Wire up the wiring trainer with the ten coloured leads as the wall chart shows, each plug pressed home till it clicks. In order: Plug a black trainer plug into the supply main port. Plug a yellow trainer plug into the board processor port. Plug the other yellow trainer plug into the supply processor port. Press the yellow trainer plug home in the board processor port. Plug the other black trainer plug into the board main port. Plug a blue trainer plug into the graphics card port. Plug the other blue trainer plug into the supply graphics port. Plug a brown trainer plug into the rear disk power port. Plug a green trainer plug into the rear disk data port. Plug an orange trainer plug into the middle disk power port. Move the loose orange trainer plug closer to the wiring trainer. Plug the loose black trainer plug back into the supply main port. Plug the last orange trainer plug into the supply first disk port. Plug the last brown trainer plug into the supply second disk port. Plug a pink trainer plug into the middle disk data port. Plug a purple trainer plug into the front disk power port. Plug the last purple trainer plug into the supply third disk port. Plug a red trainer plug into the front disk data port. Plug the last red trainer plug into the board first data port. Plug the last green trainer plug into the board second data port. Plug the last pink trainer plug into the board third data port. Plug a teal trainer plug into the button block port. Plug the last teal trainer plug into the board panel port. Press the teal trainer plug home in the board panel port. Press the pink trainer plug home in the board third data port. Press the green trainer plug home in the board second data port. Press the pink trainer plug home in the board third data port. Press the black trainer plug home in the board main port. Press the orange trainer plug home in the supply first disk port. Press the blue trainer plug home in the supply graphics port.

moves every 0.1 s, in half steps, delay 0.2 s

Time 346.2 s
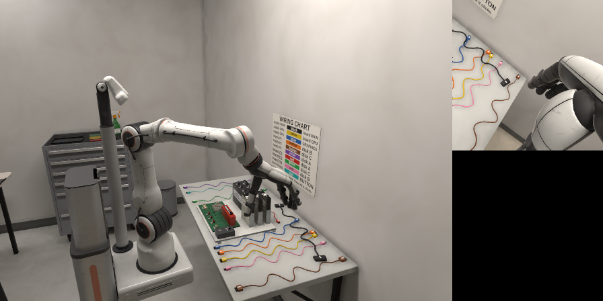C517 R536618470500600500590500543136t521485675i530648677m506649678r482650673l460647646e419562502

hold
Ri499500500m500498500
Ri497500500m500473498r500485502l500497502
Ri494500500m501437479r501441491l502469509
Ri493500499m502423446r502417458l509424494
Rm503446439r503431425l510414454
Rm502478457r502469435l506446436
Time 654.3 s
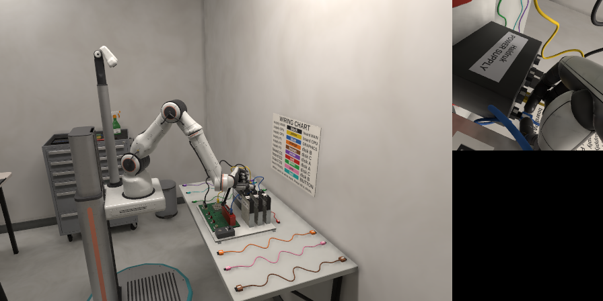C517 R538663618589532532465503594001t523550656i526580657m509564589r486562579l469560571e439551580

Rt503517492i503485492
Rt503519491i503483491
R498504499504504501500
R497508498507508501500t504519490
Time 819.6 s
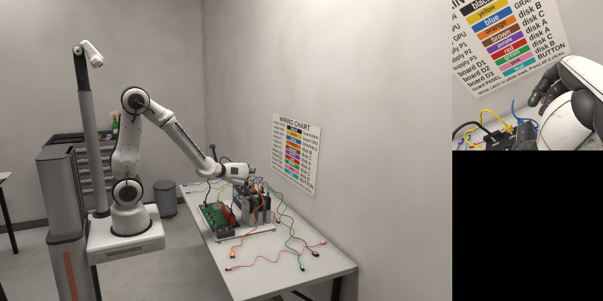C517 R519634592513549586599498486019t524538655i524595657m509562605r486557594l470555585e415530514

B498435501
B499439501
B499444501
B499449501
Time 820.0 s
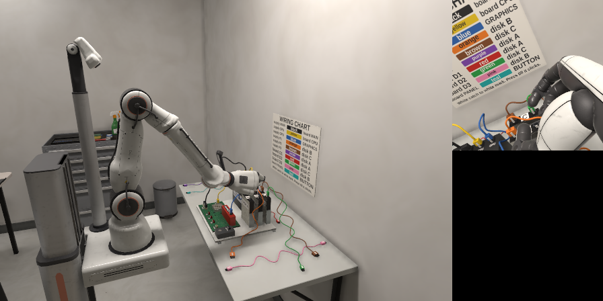C517 R528634565513549586599498486019t524538655i524595657m509562605r486557594l470555585e424530487

B499458500
B499470500
B499481500
B500492500
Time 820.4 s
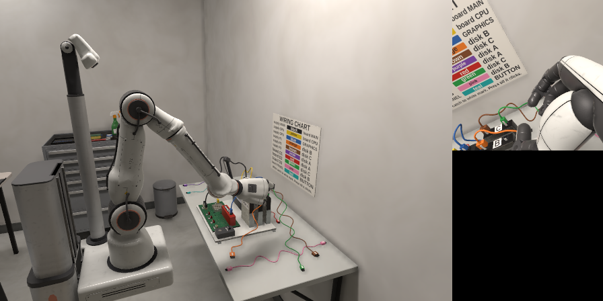C517 R535634545513549586599498487019t524538655i524595657m509562605r486557594l470555585e431530466

hold
hold
hold
hold
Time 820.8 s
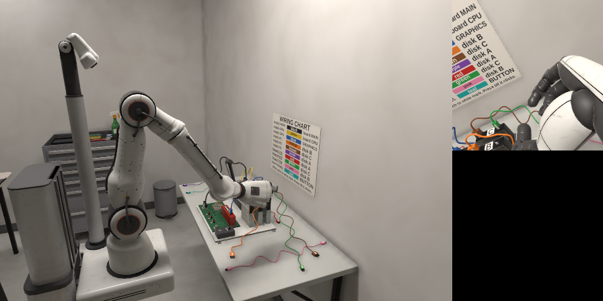C517 R537634541513549586599498487019t524538655i524595657m509562605r486557594l470555585e433530462

hold
R498510499e500510500
R498526499e500528500
R498540499e502540501
R498544499e504544501
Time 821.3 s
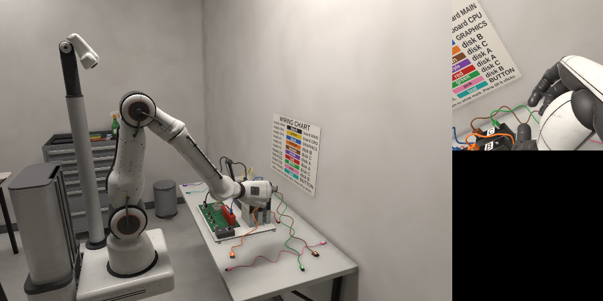C517 R536635541513549586599498487019t524538655i524595657m509562605r486557594l470555585e433531462

R501542498e504542501
R500534497e496540499
R498516499e492524497
hold
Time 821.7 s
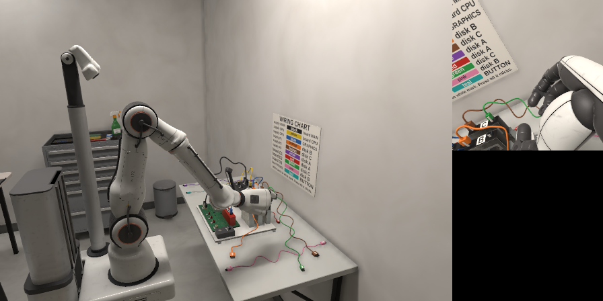C517 R536645541513549586599498487019t524538655i524595657m509562605r486557594l470555585e434540462

hold
hold
hold
R498502496497494495500
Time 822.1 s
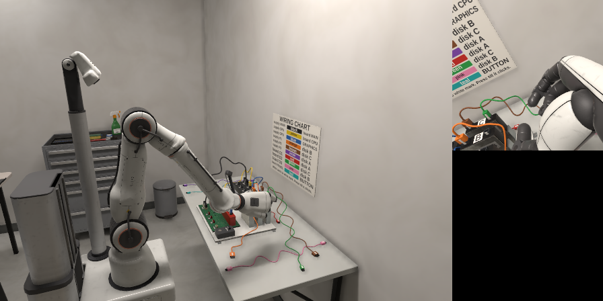C517 R536647541513549586599498487019t524538655i524595657m509562605r486557594l470555585e432543462

R495504493492486488500
R495506491488478483500
R493506489486472479500
R492508488485466478500
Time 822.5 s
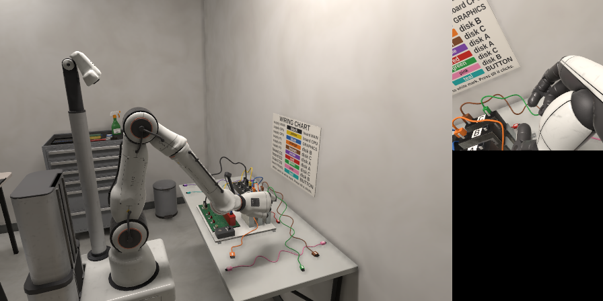C517 R536648540510552585599491494019t524538655i524595657m509562605r486557594l470555585e434543462

R490512487483464476500
R488514486484462475500
R490514487484460475500
R490516487486458476500
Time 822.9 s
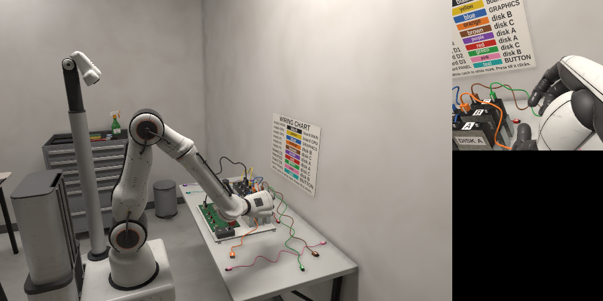C517 R533651537499562579595475521019t524538655i524595657m509562605r486557594l470555585e439544461

R489516488487456477500
R489516488486458479500
R489516488486458479500
R489516488488456480500
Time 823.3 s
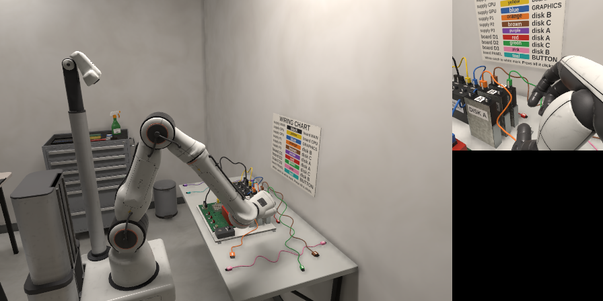C517 R530655535488571569577463551019t524538655i524595657m509562605r486557594l470555585e448547460

R489516488489456481500
R489516491489456481500
R489516491488456480500
R488516493489456481500
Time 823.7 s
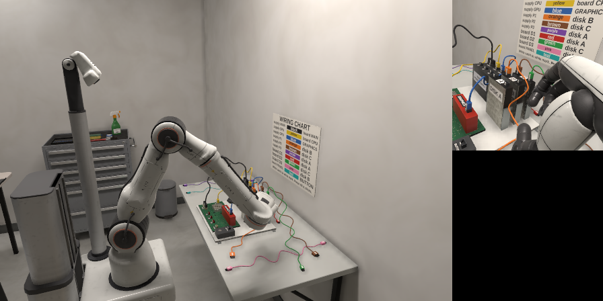C517 R528659531480580557549458576019t524538655i524595657m509562605r486557594l470555585e456550460

R488516493489456481500
R488518493488454483500
R488518493487456484500
R488518493487454484500
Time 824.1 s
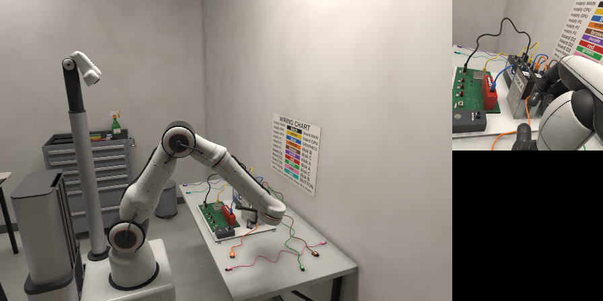C517 R525663529476587544519460590019t524538655i524595657m509562605r486557594l470555585e463554461

R487518494488454486500
R487518494488454486500
R487518494487454487500
R487518494486454489500
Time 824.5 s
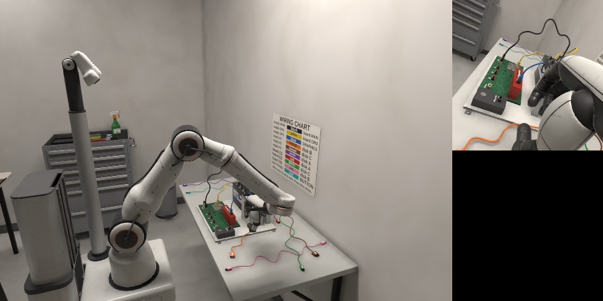C517 R523669527475594525479470593019t524538655i524595657m509562605r486557594l470555585e469558465

R487518494486454489500
R485520493486454489500
R485520493485454490500
R485522493485454493500
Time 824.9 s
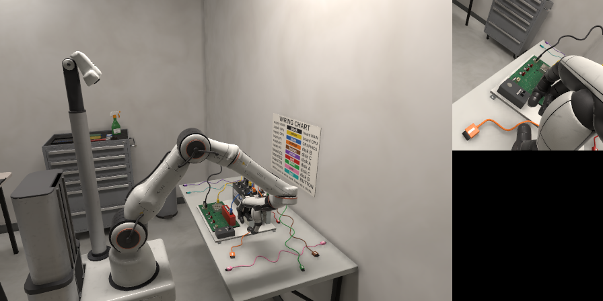C517 R520673524479597507445482582019t524538655i524595657m509562605r486557594l470555585e473562470

R487522494484454495500
R487522494484454495500
R484522495482452496500
R484522495481454498500
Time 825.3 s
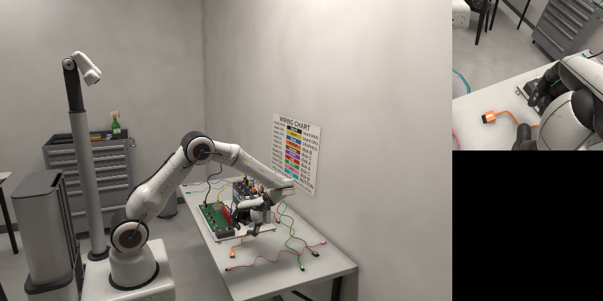C517 R518679522485598489420494559019t524538655i524595657m509562605r486557594l470555585e475566478

R485522493481456498500
R485524493480456499500
R485524493480456499500
R485526493480458502500
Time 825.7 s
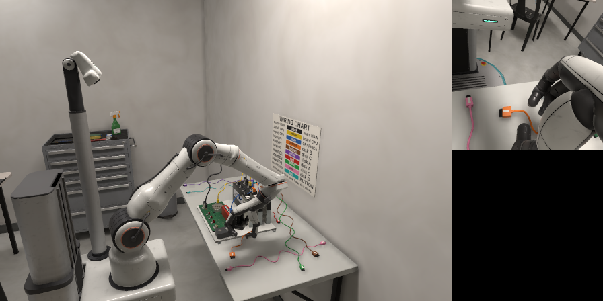C517 R515684520493596472404502528019t524538655i524595657m509562605r486557594l470555585e476571487

R485524493482464503500
R488522493485470503500
R491518495488478503500
R492510497492486501500
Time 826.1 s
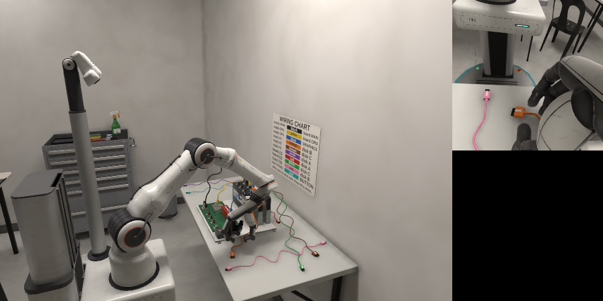C517 R513688518501591459400502501019t524538655i524595657m509562605r486557594l470555585e475577497

R495506496496492502500
R497502498
hold
hold
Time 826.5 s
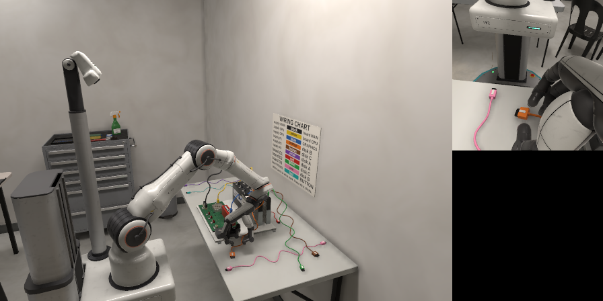C517 R512691517505588453401500489019t524538655i524595657m509562605r486557594l470555585e475580501

R500498497
R498498496501500498500
R487502490510502500500
R477508484520502501500
R472514480532504502500
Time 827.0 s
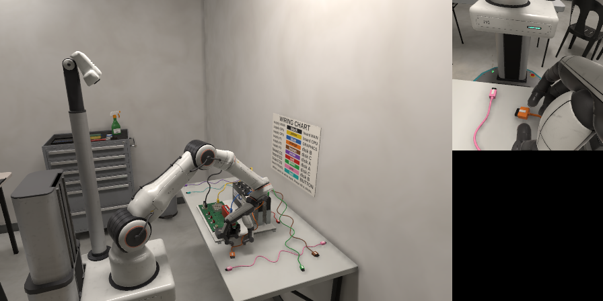C517 R512692517505589454401500489019t524538655i524595657m509562605r486557594l470555585e475580501

R474520482537506501500
R484526485526504503500
R490528490
R495524493
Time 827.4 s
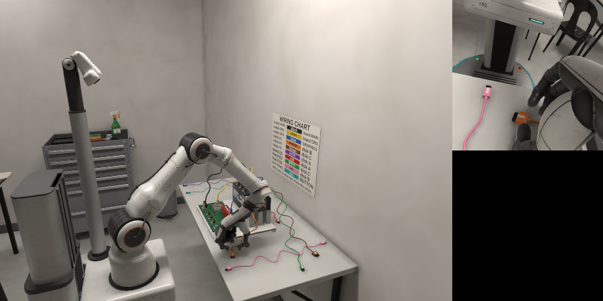C517 R507696515503597474400501492019t524538655i524595657m509562605r486557594l470555585e472571494

R497518495
R498510496
R498504496
R500500497
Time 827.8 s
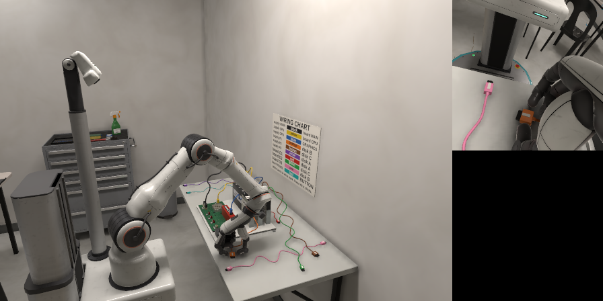C517 R506702514502597476400500492019t524538655i524595657m509562605r486557594l470555585e473572493

hold
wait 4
R498500499
hold
hold
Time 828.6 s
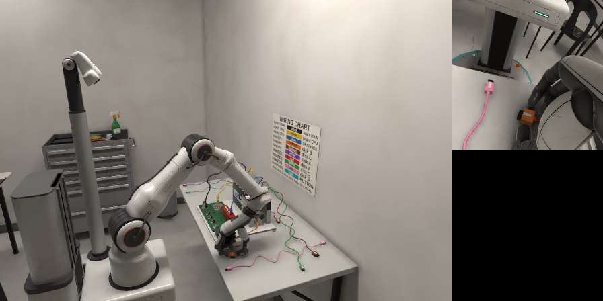C517 R506702514502597476400500492019t524538655i524595657m509562605r486557594l470555585e474572493

hold
Rt500507500i501495500
hold
Rt500505500i501495500
Ri500495500
Ri500495500
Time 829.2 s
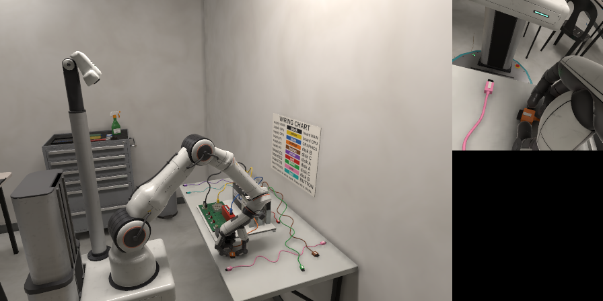C517 R506702514502597476400500492014t524542655i524593657m509562605r486557594l470555585e474572493

Rt500501500i500495500
Rt500503500i501494500
Rt501502499i501496498
Rt501509495i502490494m500500496r500500497l500501497
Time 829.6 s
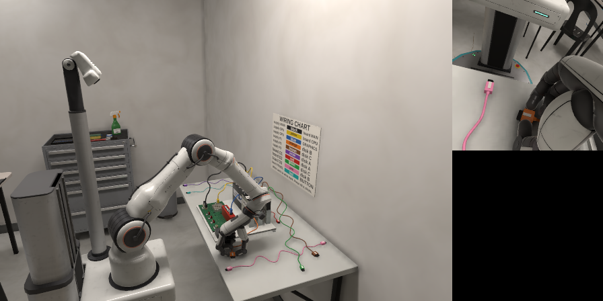C517 R506702514502597476400500492008t524545655i525587657m509562605r486557594l470555585e474572493

Rt502516492i503485491r500500496l501501496
Rt502518491i503484491m500500495r500500496
Rt502519492i503482491m500500495r500500496l501501496
Rr500500496
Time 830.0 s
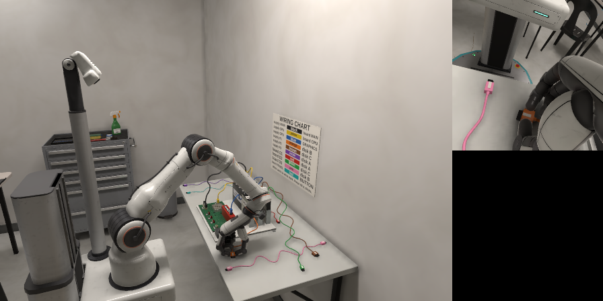C517 R506702514502597476400500492006t525546654i526585656m509562602r486557591l470556582e474572493

Rm500500496r500500496l501501497
Rm500500496r500501496l500501497
hold
Rm500500496r499501496l500501497
